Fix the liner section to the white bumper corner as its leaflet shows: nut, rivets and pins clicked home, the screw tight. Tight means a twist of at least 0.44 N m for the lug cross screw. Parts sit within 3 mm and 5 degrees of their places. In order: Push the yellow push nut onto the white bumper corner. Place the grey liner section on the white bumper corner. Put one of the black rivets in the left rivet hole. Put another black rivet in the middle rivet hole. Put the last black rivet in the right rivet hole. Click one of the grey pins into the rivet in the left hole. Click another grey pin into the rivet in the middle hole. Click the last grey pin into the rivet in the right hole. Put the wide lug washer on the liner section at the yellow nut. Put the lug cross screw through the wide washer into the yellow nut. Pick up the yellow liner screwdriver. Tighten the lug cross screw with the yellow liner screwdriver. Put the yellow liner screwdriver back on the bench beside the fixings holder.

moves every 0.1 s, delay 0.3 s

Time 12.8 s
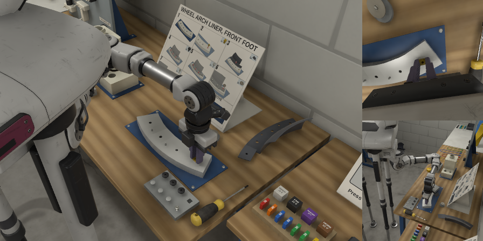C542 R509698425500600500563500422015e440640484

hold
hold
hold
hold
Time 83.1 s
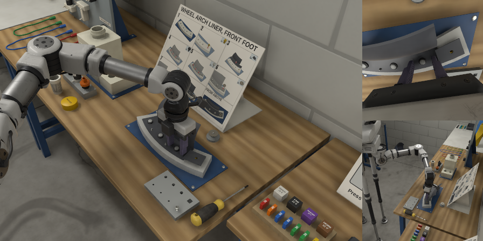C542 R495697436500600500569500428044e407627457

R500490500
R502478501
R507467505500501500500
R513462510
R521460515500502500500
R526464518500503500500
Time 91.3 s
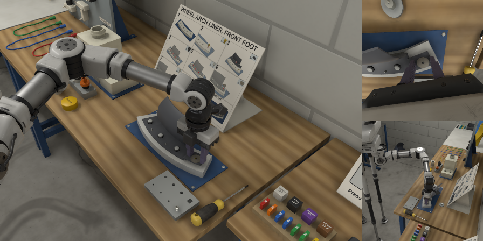C542 R509693425500600500576500435037e423625452

R484498452500506500500
R483500450500507500500
R484501450500507500500
R484503453499506501500
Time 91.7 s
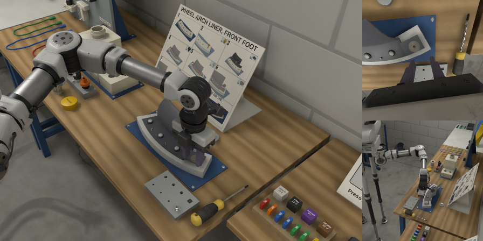C542 R504688410500600500572500430037e424621452

R486506458499505501500
R491511472500504500500
R495515486
R498511496
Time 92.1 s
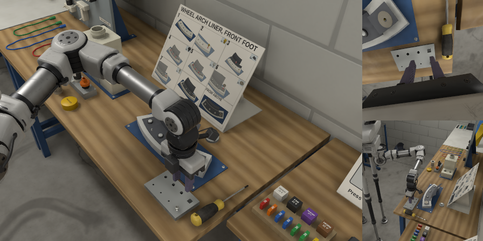C542 R497688389500600500565500424037e430620449

R500504499
hold
hold
hold
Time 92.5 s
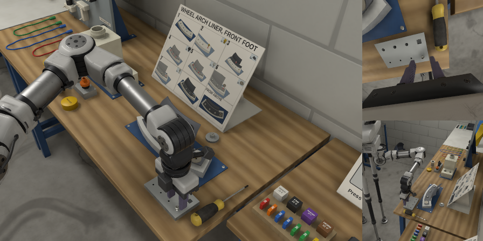C542 R495693384500600501563500422037e432622448

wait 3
R499507500500500500489
R499514500
R500517500
R500514500
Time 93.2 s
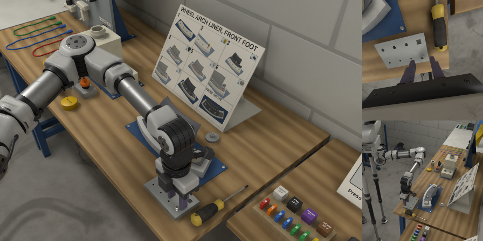C542 R495694384500600500563500422037e432623448

R500508500
hold
hold
hold
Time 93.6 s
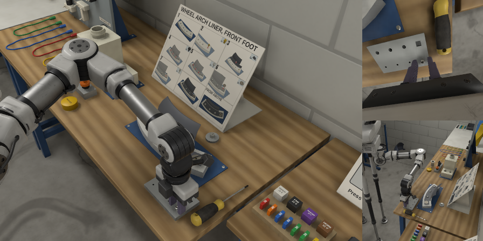C542 R495700384500600500563500422026e433626448

R500500500499500500474
hold
hold
hold
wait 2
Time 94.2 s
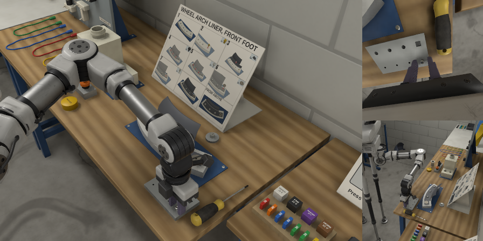C542 R495700384500600500563500422022e433626449

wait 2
R500498500
R500496500
R500493500
R500489500
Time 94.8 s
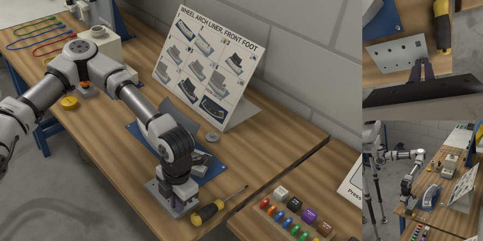C542 R495700384500600500563500422010e433626449

R500482502
R502476506
R507473520500498500500e489490503
R512474535500495501500e484493506
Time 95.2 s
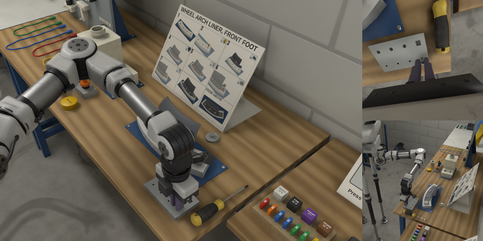C542 R495696384500600499563499422010e432623449

R515478544500494501500
R516483548501493500500
R517489549501493500500
R517495550501493500500
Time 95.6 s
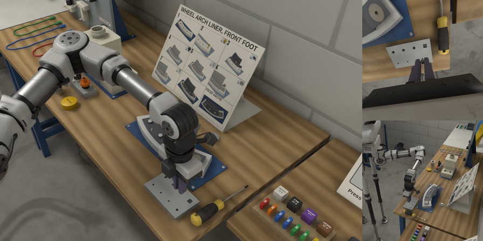C542 R499685394500600499566500425010e426620450

R516505547500494499500
R514512542500495499500
R509518527
R504519512501499500500
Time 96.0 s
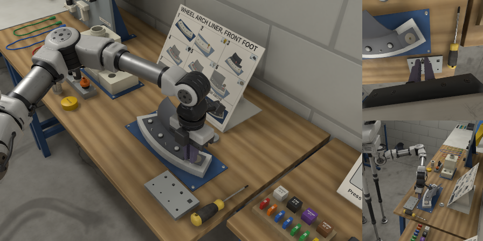C542 R506681415499600500573500432010e423620452

R501513503
hold
hold
hold
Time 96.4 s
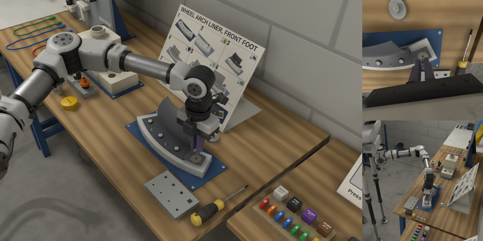C542 R509688425500600500576500435010e423624452

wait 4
R500505499
R499510498500499500500
R499511498
R500509500
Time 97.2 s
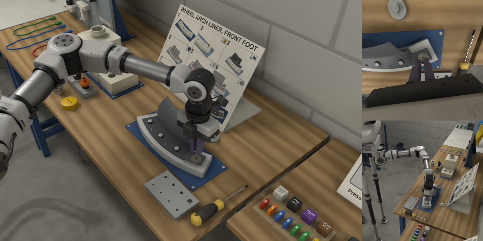C542 R509689425500600500576500435010e423624452

R500505500
hold
hold
R500502500
